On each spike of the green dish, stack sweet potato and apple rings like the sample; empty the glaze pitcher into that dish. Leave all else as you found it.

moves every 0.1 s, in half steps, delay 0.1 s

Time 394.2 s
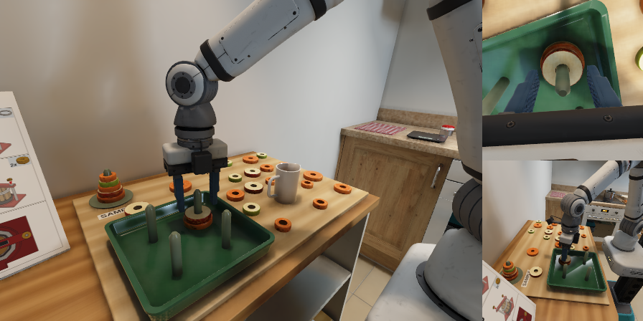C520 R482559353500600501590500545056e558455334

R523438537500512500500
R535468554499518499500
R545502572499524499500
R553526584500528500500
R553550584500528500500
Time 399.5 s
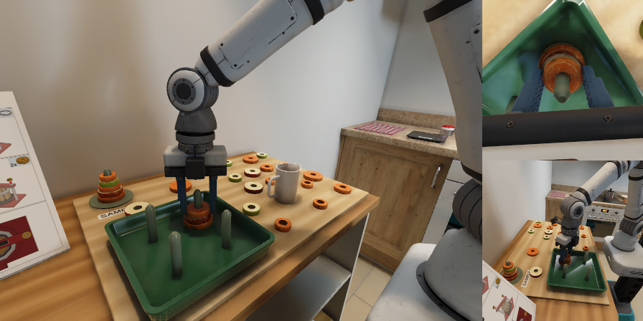C520 R482563353500600500599500511047e557455334

hold
hold
R500480500500500500497
R502456504
R506436517
R511428535
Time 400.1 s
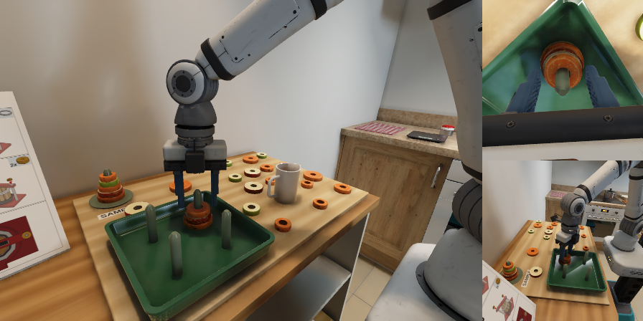C520 R482558354500600500599500511050e559454334

R517436559
R523452578
R529476589
R531496596
R531518596
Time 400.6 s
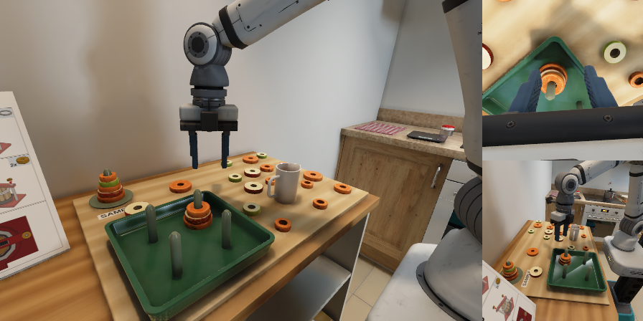C520 R487545370500600500599500511051e566452338

R529536592
R528546588
R528550585
R529552584
R527550580
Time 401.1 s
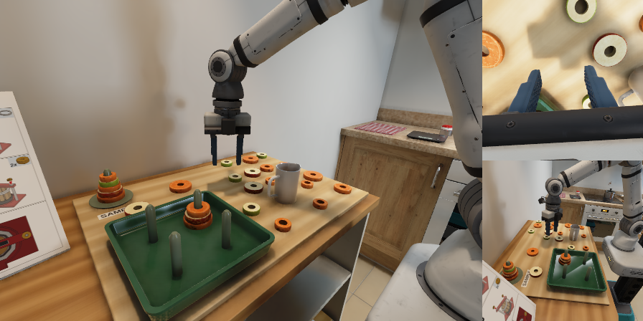C520 R495554394500600500599500511051e564455349

R521540566
R516528547
R510514525
hold
hold
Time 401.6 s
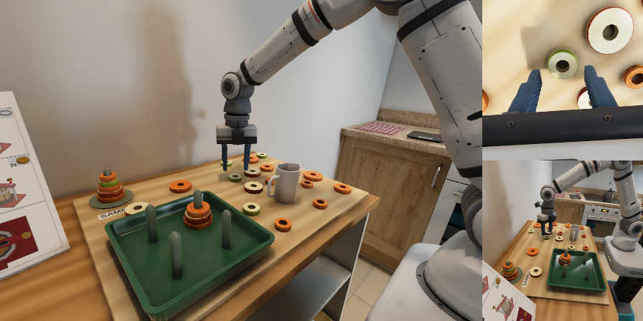C520 R500563409500600500599500511051e562460358

hold
hold
R500514500
R500528500
R500538500
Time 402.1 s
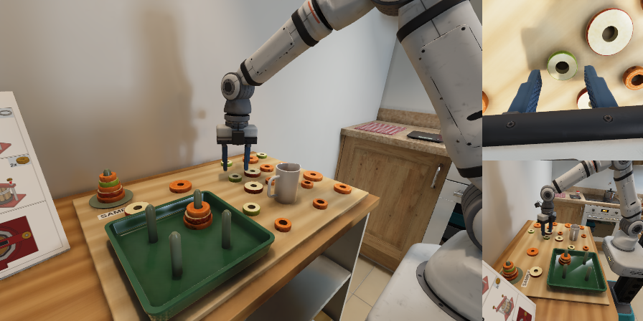C520 R500564409500600500599500511051e561460358

R500534500
R500520500
hold
hold
R500498500500500500487
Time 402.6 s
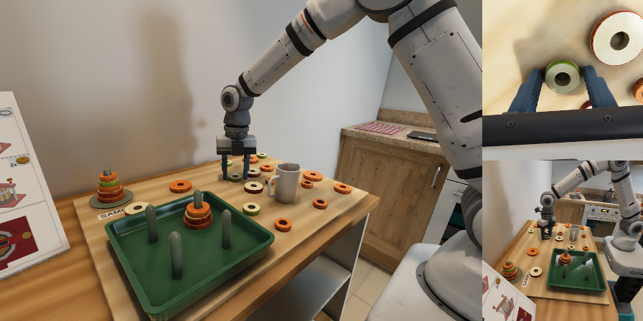C520 R500571409500600500599500511051e559462360

hold
R500500500
hold
hold
hold
R498482496
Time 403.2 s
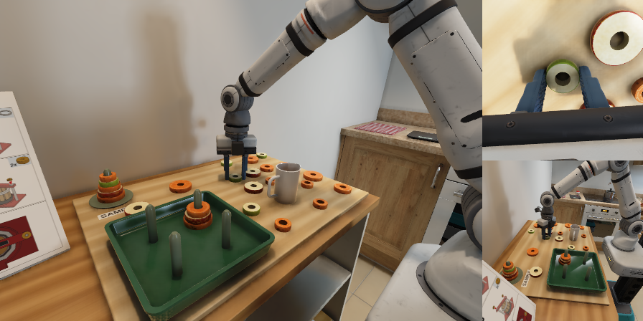C520 R500570409500600500599500511039e559462360

R497460489
R490438469
R482428448
R474434425
R471446411
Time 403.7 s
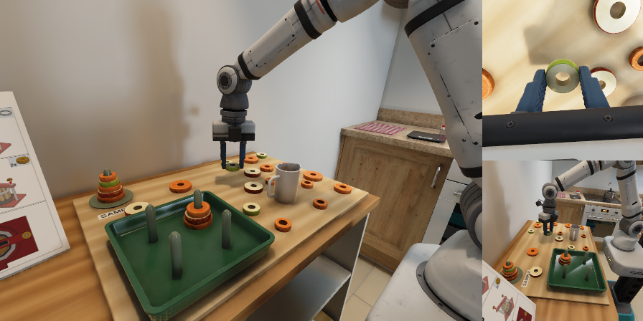C520 R497557401500600500599500511039e562458354

R469462404
R468472399
R467480397
R466484395
R466488395
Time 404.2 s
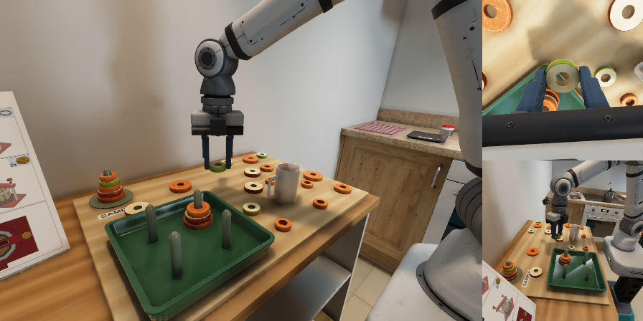C520 R489549375500600500599500511039e565453341

R468490399
R475494417
R482498440
R490500469
R497500489
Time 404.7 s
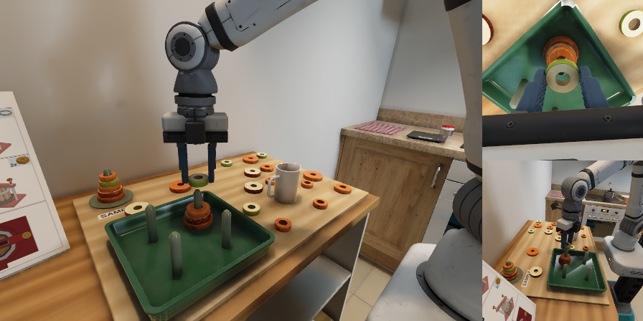C520 R482547354500600500599500511039e563452333

hold
hold
R500510500
R500520500
R499532501
R500538500
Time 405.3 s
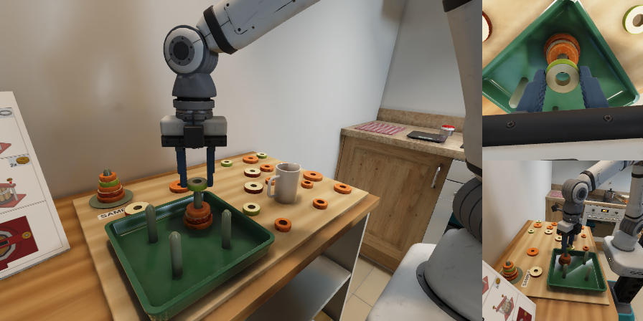C520 R482549353500600500599500511039e562453333

R501540501
R500538500
R500530500
R501518499500500500509
R500506500
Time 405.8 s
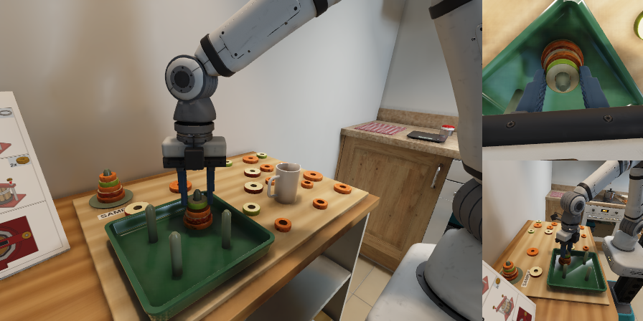C520 R481559353500600500599500511039e558455334

hold
hold
hold
hold
R501478501500500500497
R504456504
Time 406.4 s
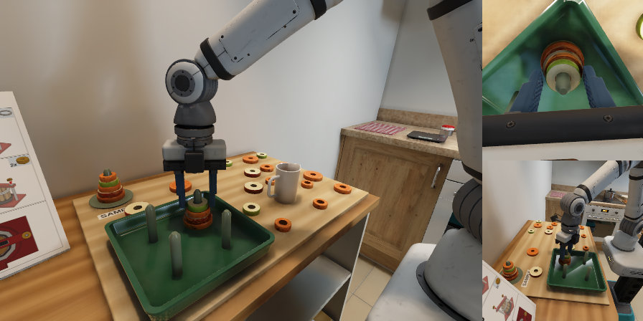C520 R481560353500600500599500511048e558455334

R515436516
R528428531
R543432551
R554446563
R561468573
